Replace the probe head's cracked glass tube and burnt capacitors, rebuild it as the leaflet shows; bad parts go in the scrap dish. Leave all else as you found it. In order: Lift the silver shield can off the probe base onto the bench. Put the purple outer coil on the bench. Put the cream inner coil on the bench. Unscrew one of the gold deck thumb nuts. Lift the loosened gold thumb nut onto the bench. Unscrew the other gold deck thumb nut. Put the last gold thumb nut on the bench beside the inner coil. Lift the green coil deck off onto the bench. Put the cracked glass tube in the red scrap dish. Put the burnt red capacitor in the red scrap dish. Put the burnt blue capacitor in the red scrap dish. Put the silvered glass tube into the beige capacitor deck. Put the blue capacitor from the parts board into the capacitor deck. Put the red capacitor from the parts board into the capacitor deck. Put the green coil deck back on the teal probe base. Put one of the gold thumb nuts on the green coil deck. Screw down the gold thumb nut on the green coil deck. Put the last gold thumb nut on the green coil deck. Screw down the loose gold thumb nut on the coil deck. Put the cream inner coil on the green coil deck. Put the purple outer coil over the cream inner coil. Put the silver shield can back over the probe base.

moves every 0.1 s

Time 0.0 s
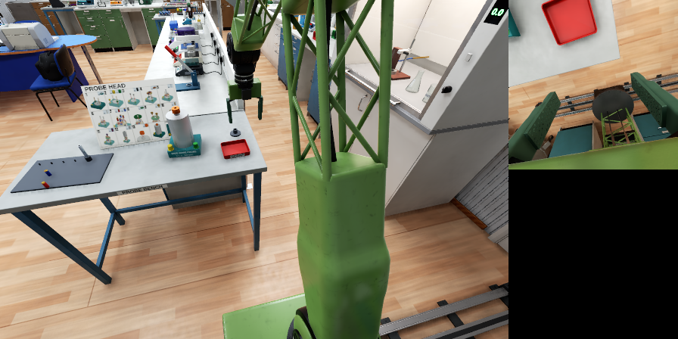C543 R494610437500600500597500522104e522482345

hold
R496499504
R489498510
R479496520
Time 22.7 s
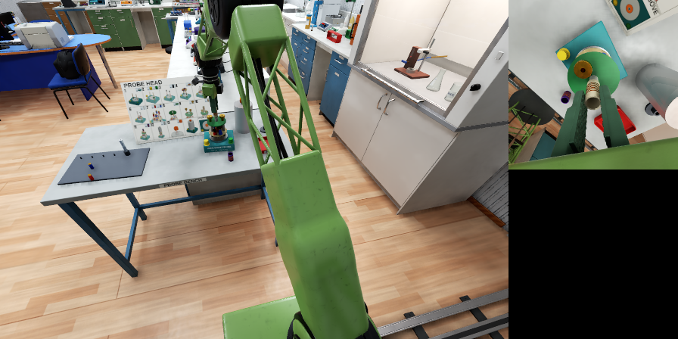C543 R458624478500600500515500599018e498512382

R495474500500505500500
R490481500500511500500
R480498499500520500500
R471510498500530500500
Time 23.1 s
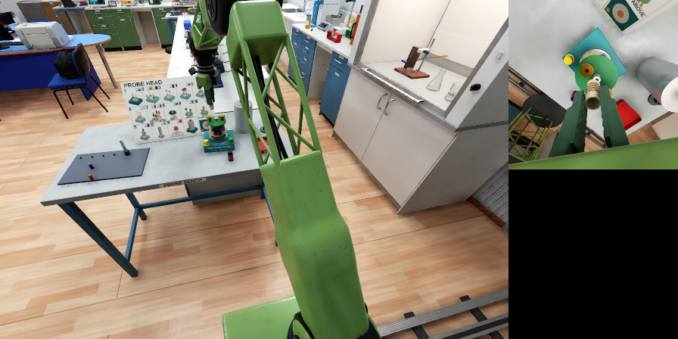C543 R453617478500600500532500595018e496511380

R468518498500534500500
R471521499500535500500
R474525499500536500500
R476528499500536501500
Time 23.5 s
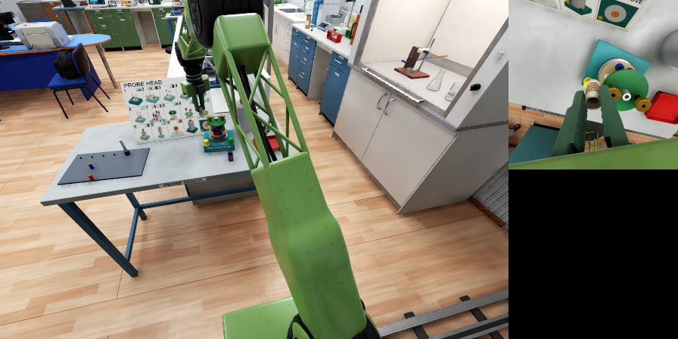C543 R440626477501600500576500565018e488517383

R478530499500536501500
R478531499500536500500
R478531499500536500500
R479531499500536500500
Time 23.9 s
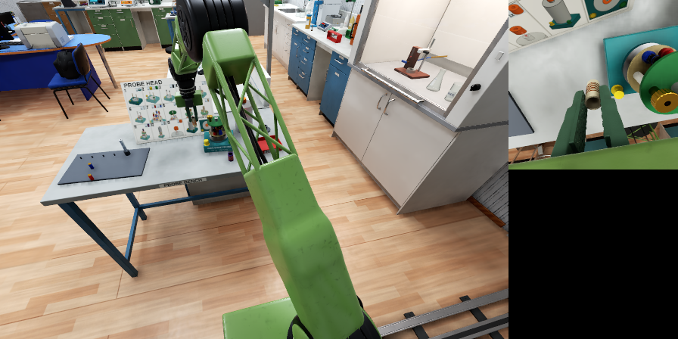C543 R430640477500600500599500515018e480524387

R479531498500536500500
R480532498500534500500
R485529499501527500500
R489527500501519500500
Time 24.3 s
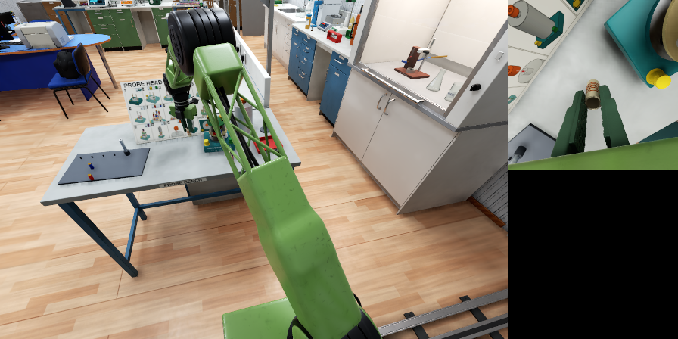C543 R422653476500600500594500466018e473533390

R493523500500511501500
R497520500500505500500
R500513500500502500500
R499508500
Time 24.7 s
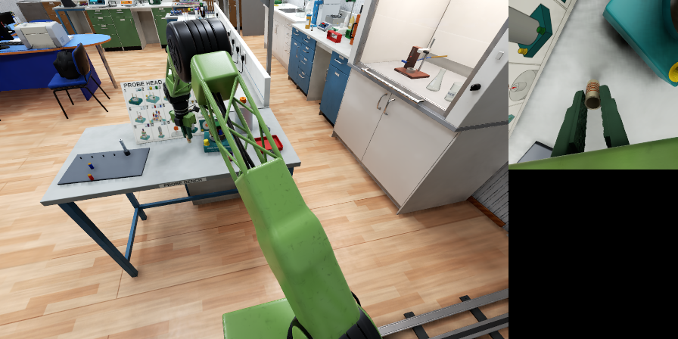C543 R420662476500600500590500456018e471537393

R500504500
hold
hold
hold
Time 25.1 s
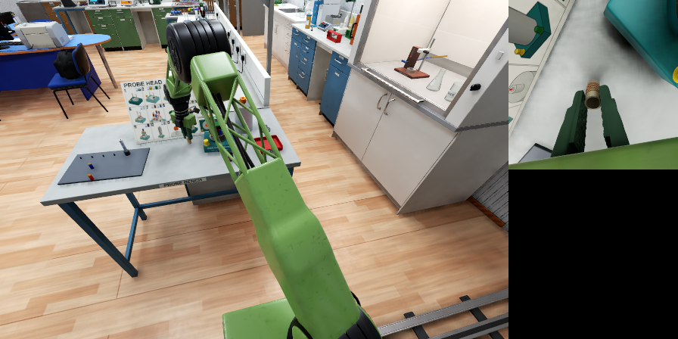C543 R420663476500600500590500456018e470538393

R500505500
R500508500
R500508500
R500505500
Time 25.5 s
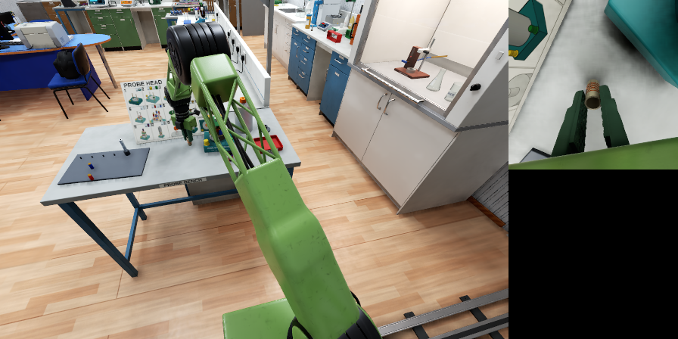C543 R420665476500600500590500456018e470539393

hold
R500501500500500500514
R500500500
hold
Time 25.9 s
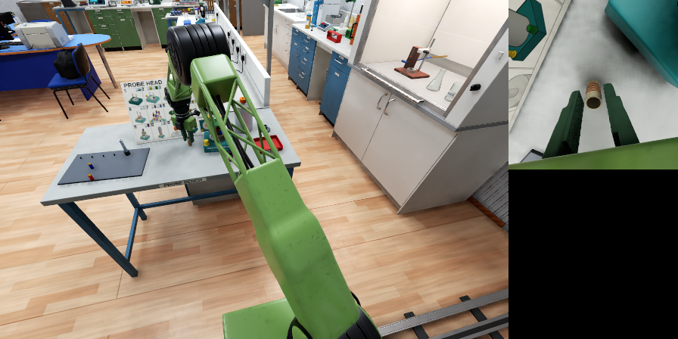C543 R420666476500600500590500456032e470539394

hold
hold
hold
R500491500
R500480500
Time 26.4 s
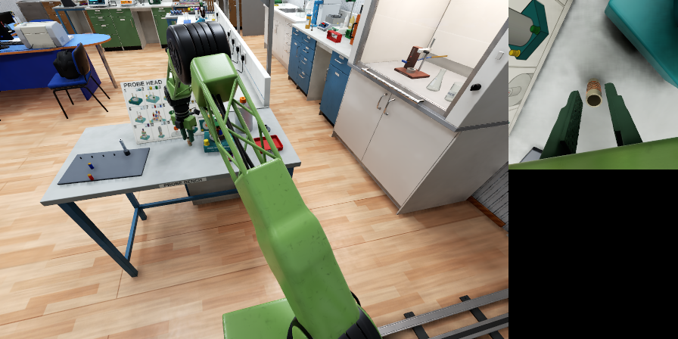C543 R420665476500600500590500456032e470539393

R500465500
R500456500
R500450500
R501450500500502500500
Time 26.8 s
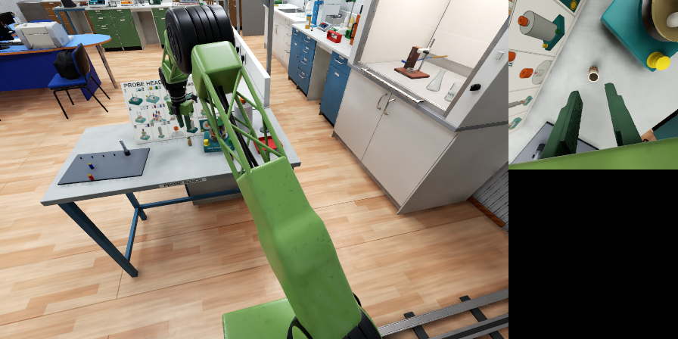C543 R420644476500600500590500456032e473531388

R504455500500508500500
R509461500500515500500
R514474501500524500500
R519488500500532500500
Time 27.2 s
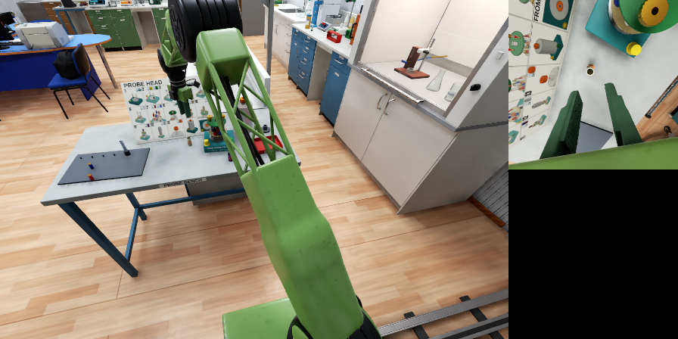C543 R425629477500600500573500432032e478523384

R520496501500535500500
R520497501500535500500
R520500501499535500500
R520500501499535500500
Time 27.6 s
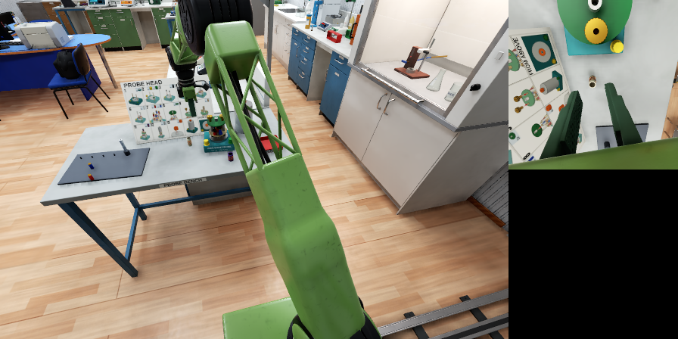C543 R433628477500600500527500404032e483520383

R520499501500535500500
R521499500500535500500
R520499500500535500500
R519500501500535499500
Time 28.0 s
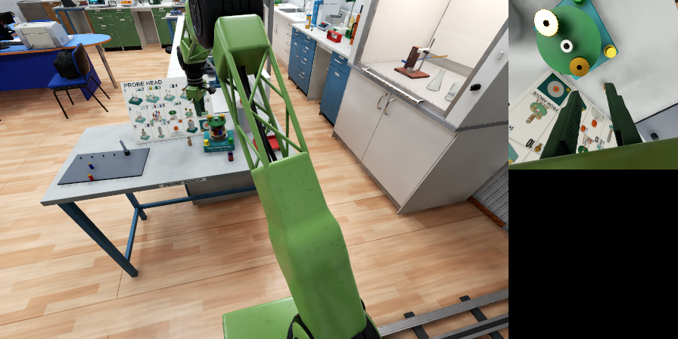C543 R442628477500600500473500404032e488517383

R519500501500533499500
R518500501500530500500
R513499500500524500500
R509499500500516500500
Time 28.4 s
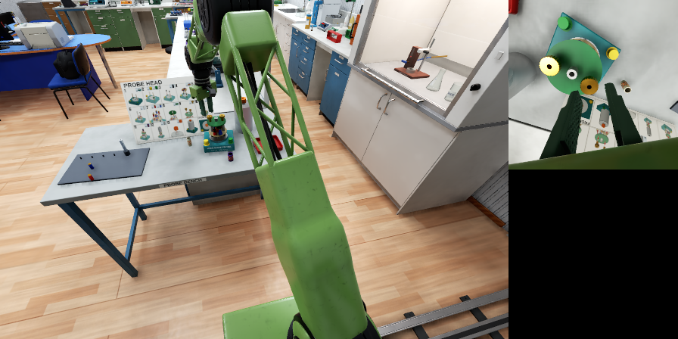C543 R449628477500600500437500423032e493515383

R505500500500510500500
R504499500500506500500
hold
hold
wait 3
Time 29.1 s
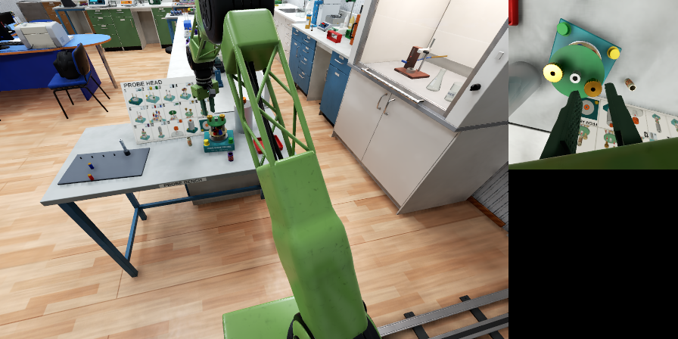C543 R451628477500600500431500428032e494514383

R500505500
R500510500
R500512500
R500510500
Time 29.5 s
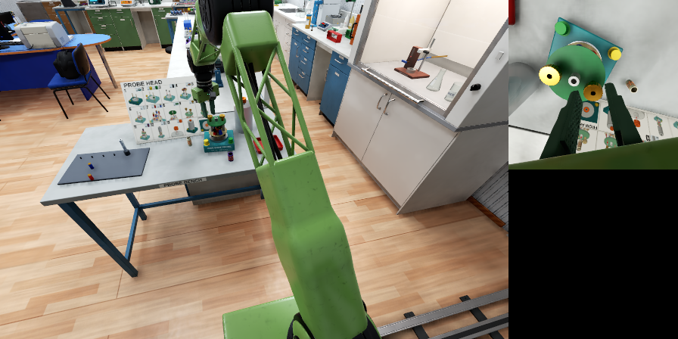C543 R451631477500600500431500427032e493515384

R500507500
R500505500
hold
R500501500
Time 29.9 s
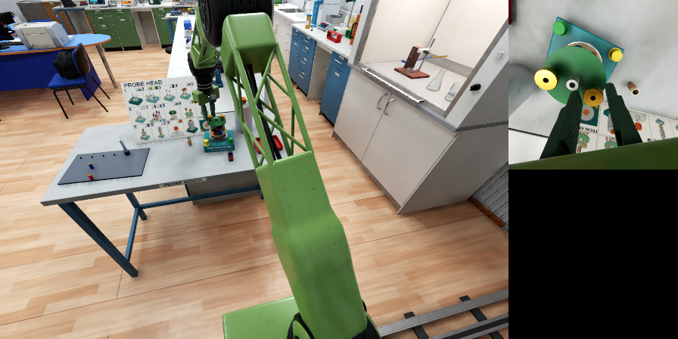C543 R451633477500600500431500427032e493516384

R500501500500500500481
R500500500
hold
hold
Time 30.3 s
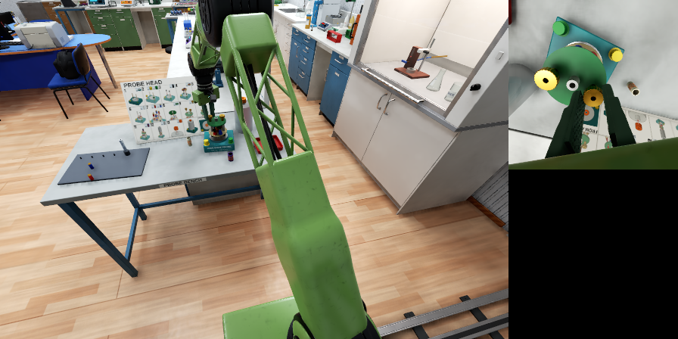C543 R451634477500600500431500427025e493516384

hold
hold
hold
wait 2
R500499500500489500500
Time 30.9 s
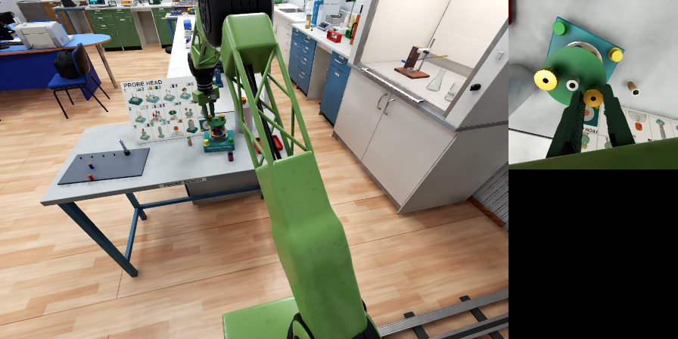C543 R451634477500600500431500427024e493516384

R500499500500477500500
R500499500500472500500
R499499500500474500500
R499499500500485500500
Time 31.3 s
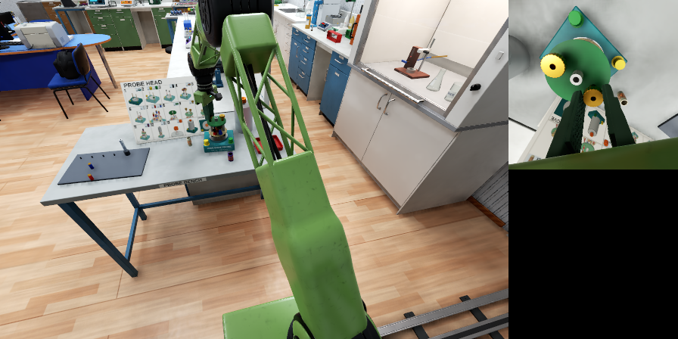C543 R451634477500600500462500407024e493516384

R500499500500495500500
hold
hold
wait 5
R500498500500483500500
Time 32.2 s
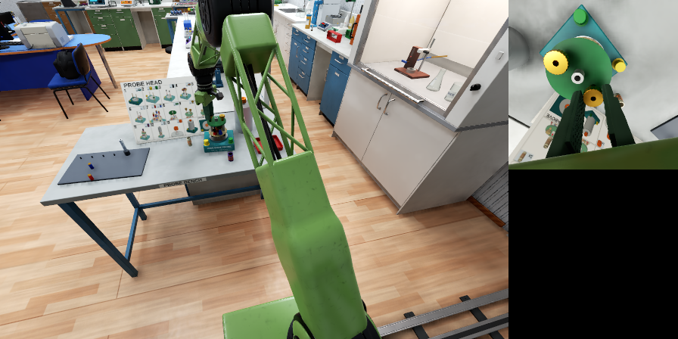C543 R451634477500600500467500406024e493516384

R500498500500465500500
R500499500500460500500
R500499500500460500500
R500499500500459500500
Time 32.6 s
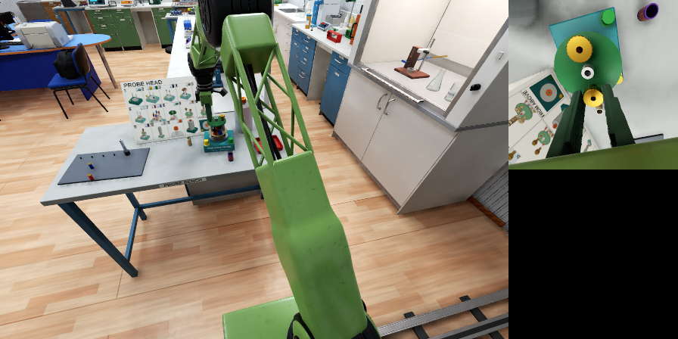C543 R451634477500600500523500403024e493516384

R500499500500459500500
R500499499500460500500
R500499499500460500500
R500499499500459500500
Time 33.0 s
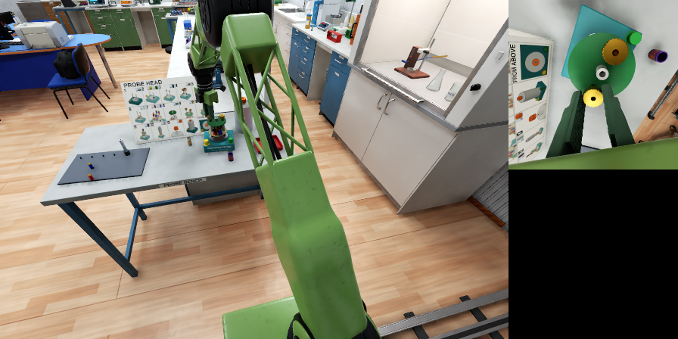C543 R451634477500600500570500429024e493516384

R500499499500459500500
R500499499500460500500
R500499499500460500500
R500499499500459500500
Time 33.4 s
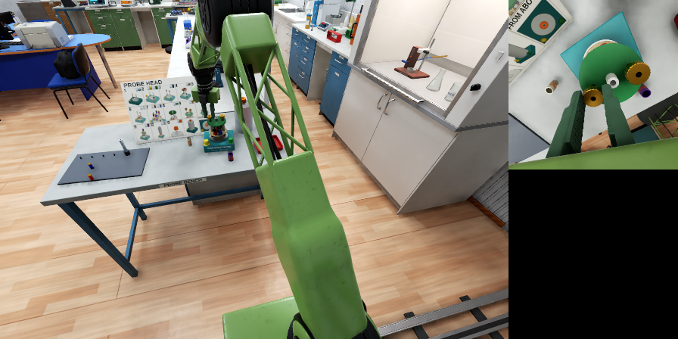C543 R451634478500600500600500491024e493516384

R500499499500459500500
R500499499500459500500
R500499499500460500500
R501499499500460500500
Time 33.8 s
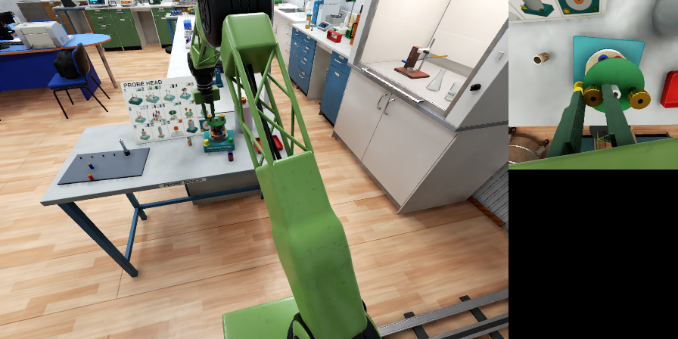C543 R450634478500600500586500551024e493516384

R501499499500459500500
R501499499500459500500
R500499499500460500500
R501499499500460500500
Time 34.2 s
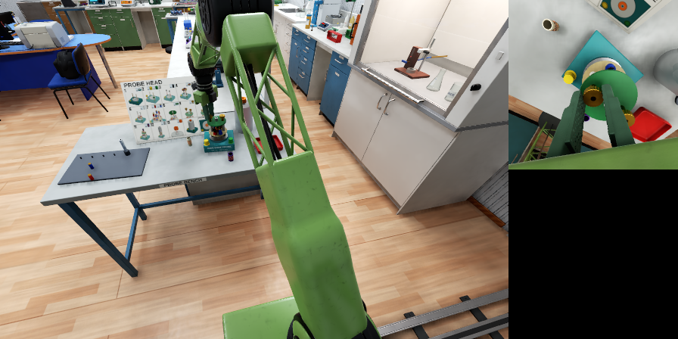C543 R450633478500600500540500592024e493516384

R501499499500459500500
R501499499500459500500
R501499500500460500500
R501499500500460500500
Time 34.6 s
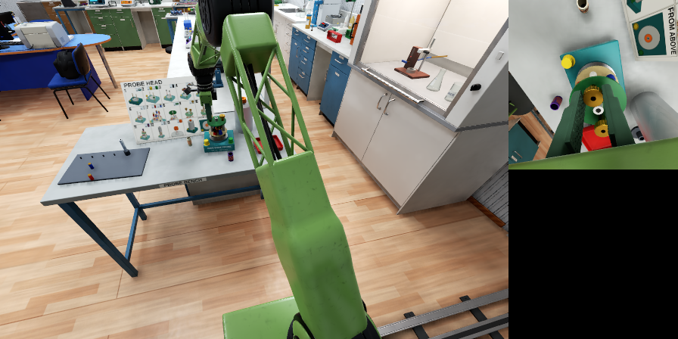C543 R450633477500600500479500598024e493516384

R501499500500459500500
R501499500500459500500
R501499500500460500500
R501499500500460500500
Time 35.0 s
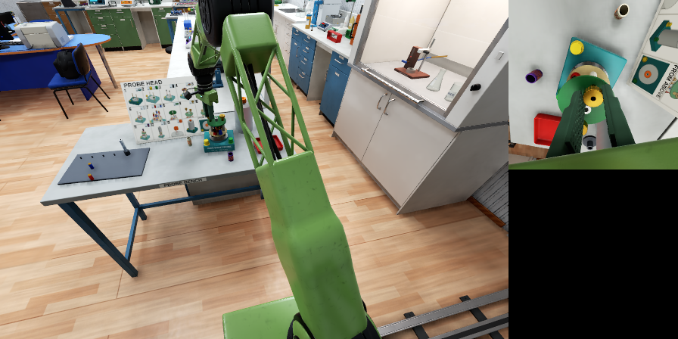C543 R451633477500600500426500567024e493516384

R501499500500459500500
R501499500500459500500
R501499500500460500500
R500499500500469500500
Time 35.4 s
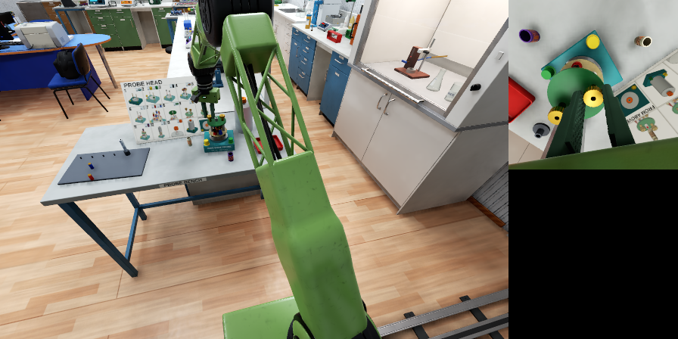C543 R451633477500600500402500518024e493516384

R500499500500485500500
hold
hold
R501499500500500500510
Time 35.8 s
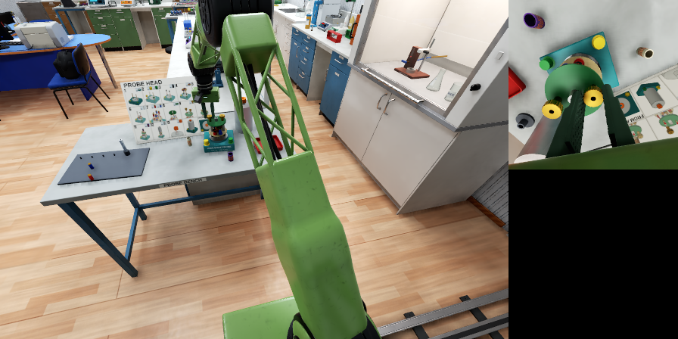C543 R451633477500600500400500497024e493516384

R501499500500500500508
hold
hold
R499501500500503500500
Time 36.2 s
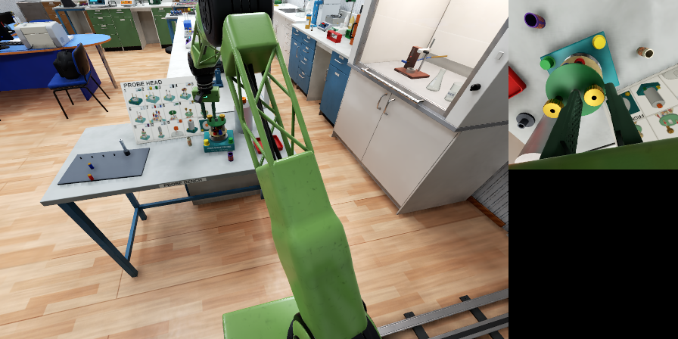C543 R451633477500600500400500497032e493516384

R499500500500517500500
R500500500500532500500
R501500500500538500500
R500500500500539500500
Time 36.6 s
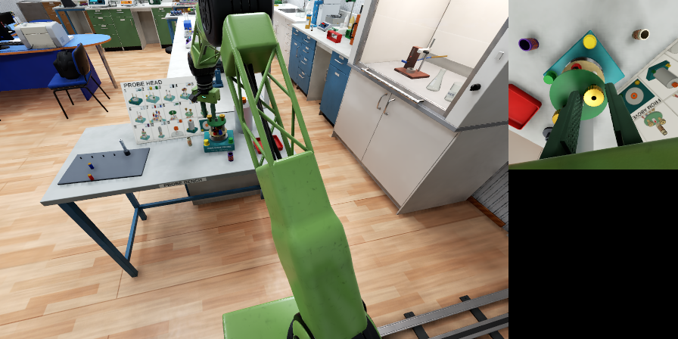C543 R451633477500600500407500537032e493516384

R500500500500539500500
R500500500500539500500
R500500500500539500500
R500500500500539500500
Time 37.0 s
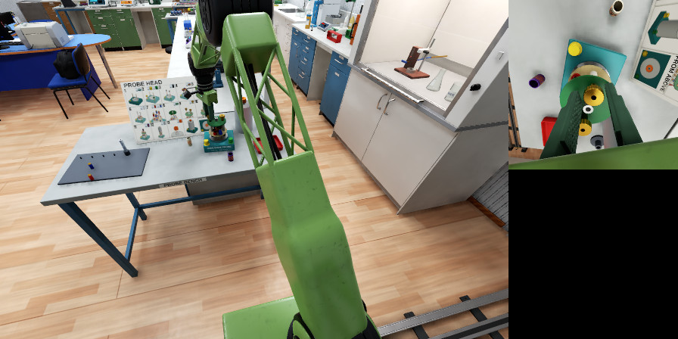C543 R451633477500600500438500579032e493516384

R500500500500539500500
R500500500500539500500
R500500500500539500500
R500500500500539500500
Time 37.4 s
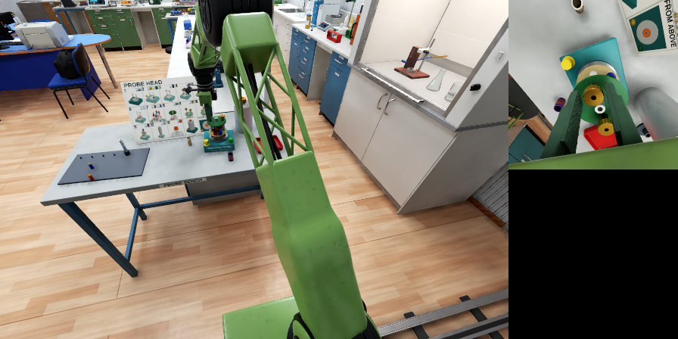C543 R451633477500600500494500600032e493516384

R500500500500539500500
R500500500499539500500
R500500500499539500500
R500500501500539500500
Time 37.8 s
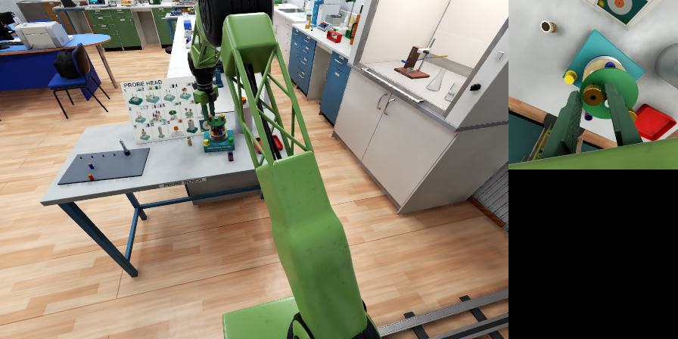C543 R451633477500600500558500582032e493516384

R500500500500539500500
R500500500500540500500
R500500500500540500500
R500500500500539500500
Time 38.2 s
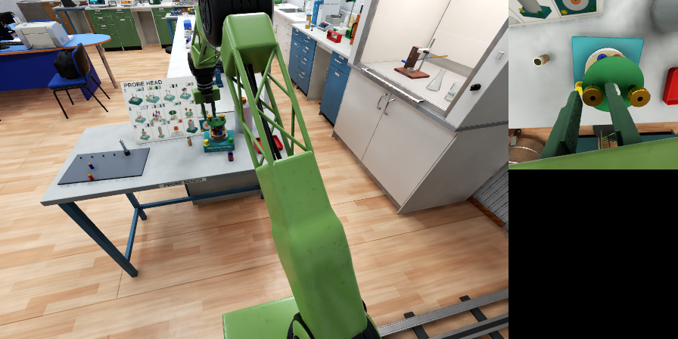C543 R451633477500600500594500533032e493516384

R500500500500539500500
R500500500500539500500
R500500500500539500500
R500500500500539500500
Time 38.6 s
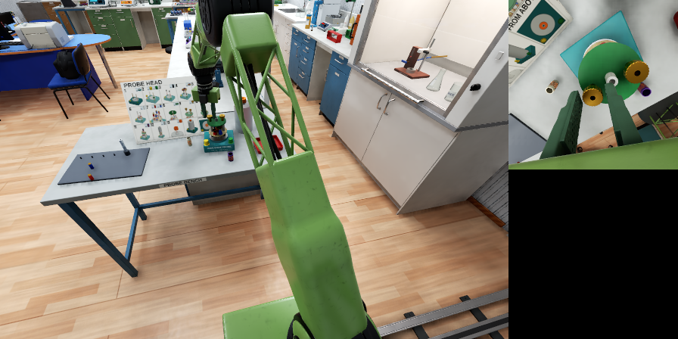C543 R451633478500600500597500474032e493516384

R500500500500539500500
R500500500500539500500
R500500500500539500500
R500500500500539500500
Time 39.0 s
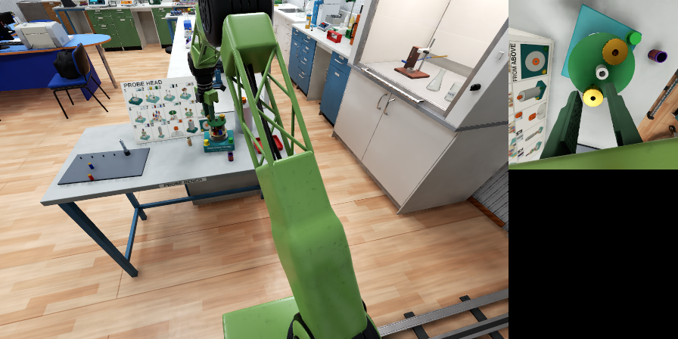C543 R451633478500600500565500424032e493516384

R500500500500539500500
R500500500500539500500
R500500500500539500500
R500500500500539500500
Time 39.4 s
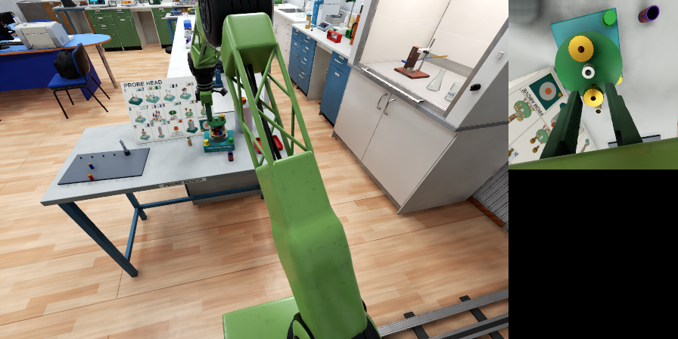C543 R451633477500600500510500401032e493516384

R500500500500539500500
R500500500500539500500
R500500500500539500500
R500500500500539500500
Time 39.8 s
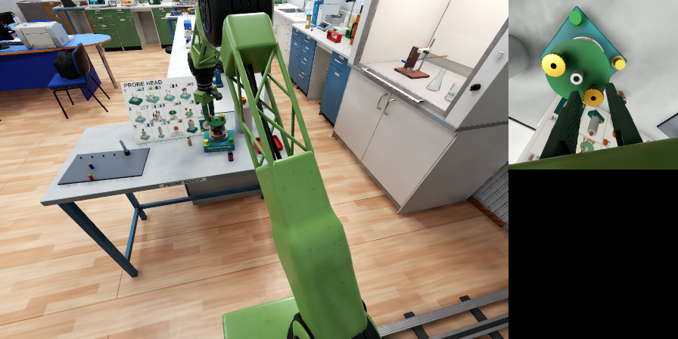C543 R451633478500600500452500412032e493516384

R500500500500529500500
R500499500500513500500
hold
hold
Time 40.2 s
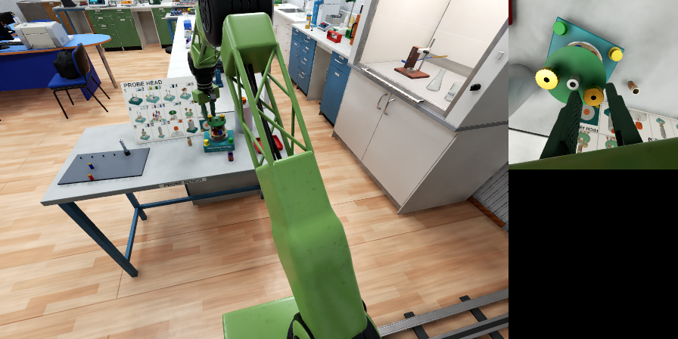C543 R451633478500600500431500428032e493516384

R500500500500499500485
hold
hold
hold
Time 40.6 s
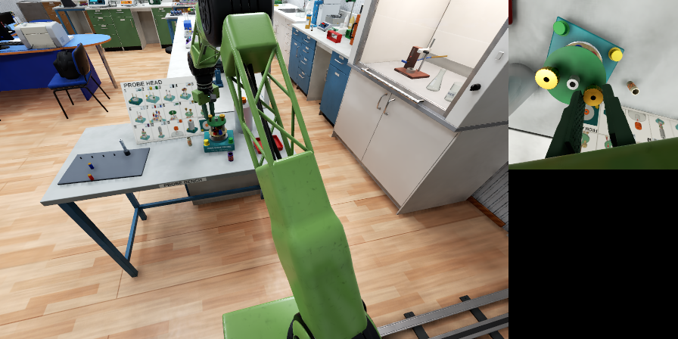C543 R451633477500600500431500427025e493516384

hold
hold
R500499500500496500504
R500499500500482500500
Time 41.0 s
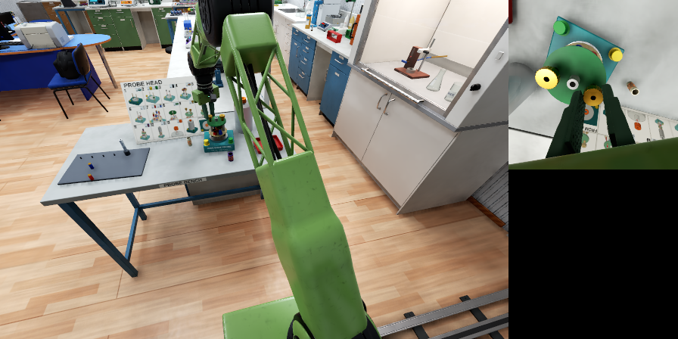C543 R451633477500600500433500426025e493516384

R500499500500468500500
R500499500500462500500
R500499500500461500500
R500500500500461500500
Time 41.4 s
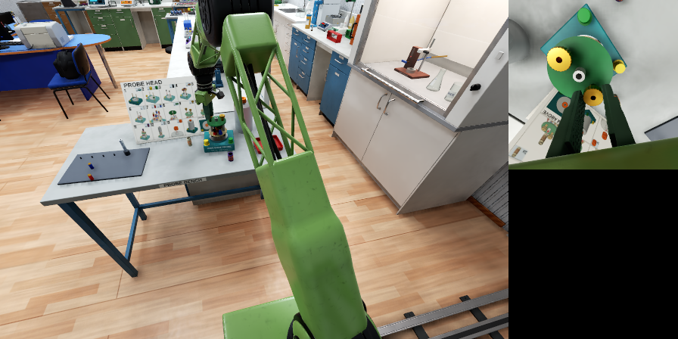C543 R451633477500600500481500402025e493516384

R500500500500460500500
R500500500500460500500
R500500500500461500500
R500500500500461500500
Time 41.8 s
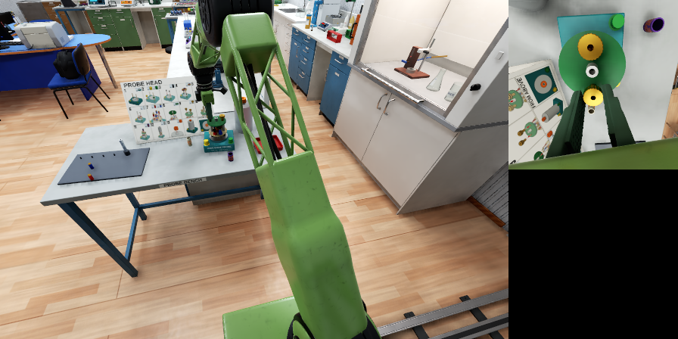C543 R451633478500600500540500408025e493516384

R500500500500461500500
R500500500500461500500
R500500500500461500500
R500500499500461500500
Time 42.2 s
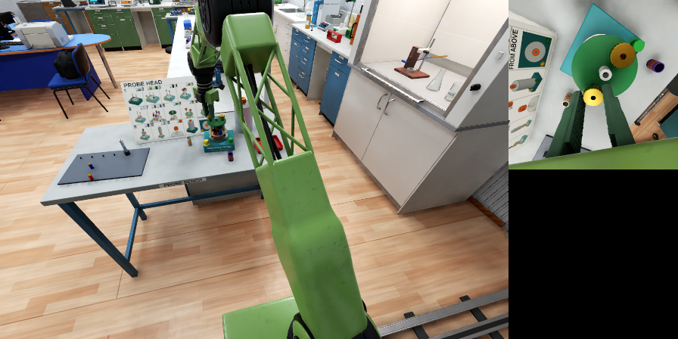C543 R451633478500600500585500447025e493516384

R500500499500461500500
R500500499500461500500
R500500499500461500500
R500500499500461500500
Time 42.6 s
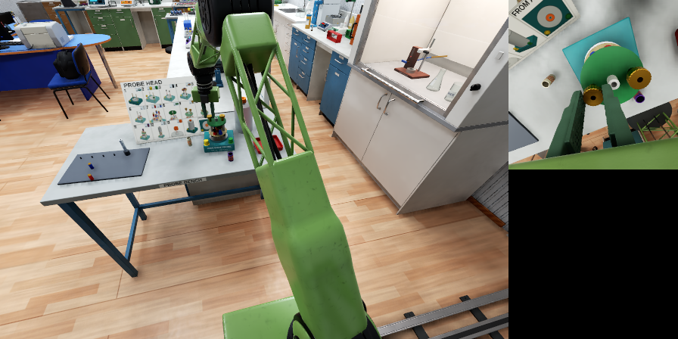C543 R451633478500600500600500505025e493516384

R500500499500460500500
R500500499500460500500
R501500499500461500500
R501500499500461500500
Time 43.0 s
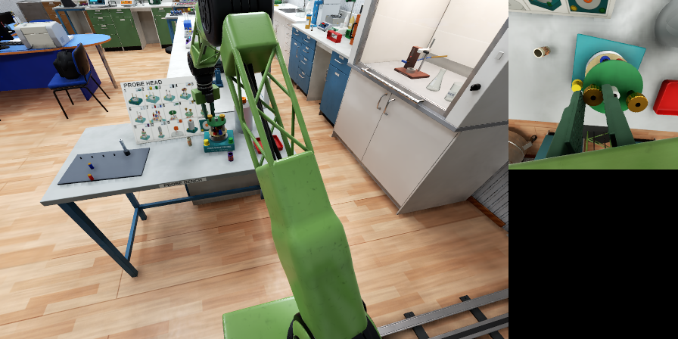C543 R451633478500600501579500561025e493516384

R500500499500461500500
R500500499499461499500
R501500499500461499500
R501500500500461500500
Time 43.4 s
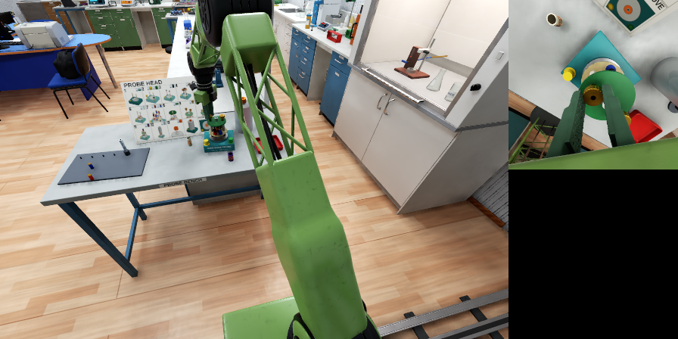C543 R451633477500600500531500595025e493516384

R501500500500461500500
R500500500500461500500
R500500500500461500500
R500500500500461500500
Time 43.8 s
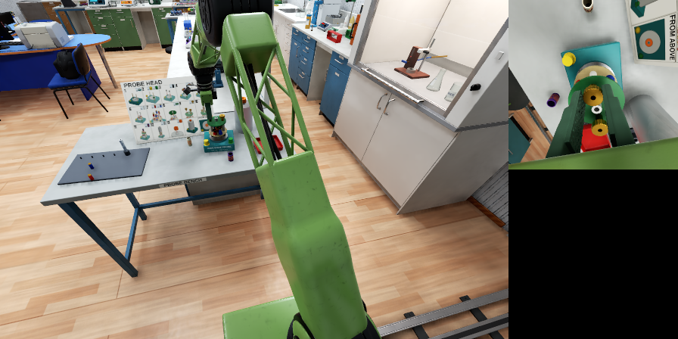C543 R450633478500600500479500598025e493516384

R501500500500461500500
R501500500500460500500
R501500500500460500500
R500500500500461500500
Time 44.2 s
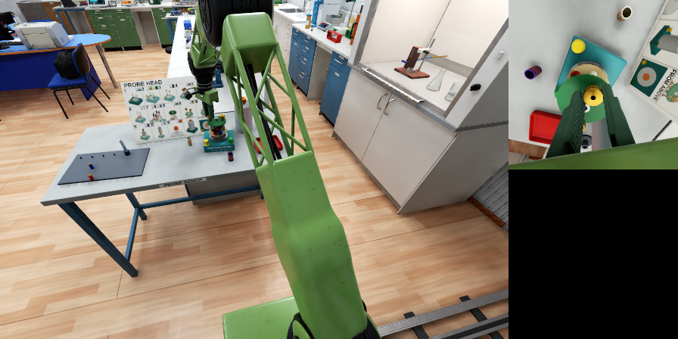C543 R451633477500600500422500562025e493516384

R500500500500461500500
R500500500500461500500
R501500500500462500500
R501500500500473500500
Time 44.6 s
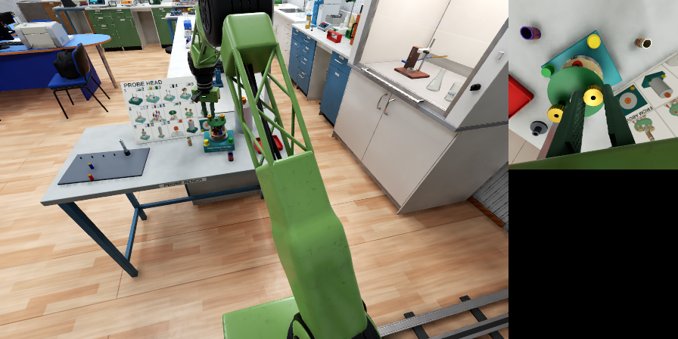C543 R451633477500600500401500515025e493516384

R500500500500489500500
hold
hold
R500500500500500500500
R500500500500500500510
